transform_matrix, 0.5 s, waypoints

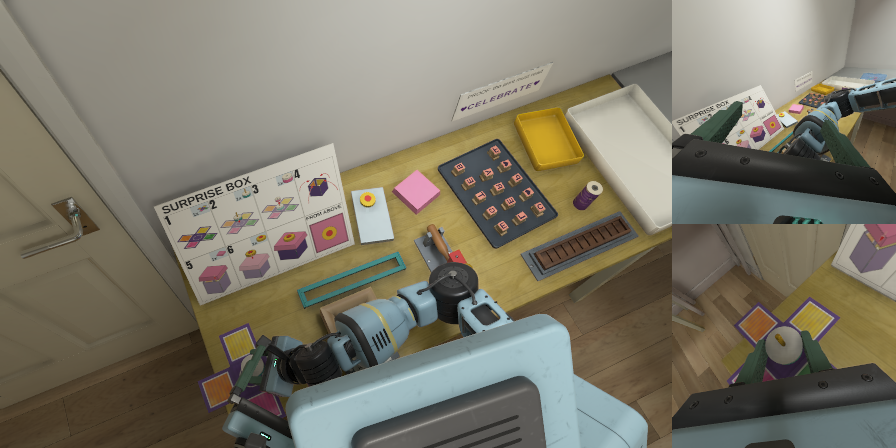R 538 22 64, 58 39 -72, 57 -82 0, 47. L 419 -3 365, 39 -92 -11, -88 -33 -33, 110. Camera 267 72 1236, 30 -32 -90, -70 -71 2
right matrix: 0.589 0.568 0.575 0.538 0.410 -0.823 0.393 0.022 0.696 0.005 -0.718 0.064; gripper: 0.047
left matrix: -0.264 -0.884 0.385 0.419 -0.228 -0.331 -0.916 -0.003 0.937 -0.330 -0.114 0.365; gripper: 0.110

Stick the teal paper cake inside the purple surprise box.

right matrix: 0.586 0.574 0.572 0.536 0.414 -0.819 0.397 0.033 0.696 0.004 -0.718 0.041; gripper: 0.045
left matrix: -0.264 -0.884 0.385 0.419 -0.227 -0.331 -0.916 -0.004 0.937 -0.330 -0.113 0.365
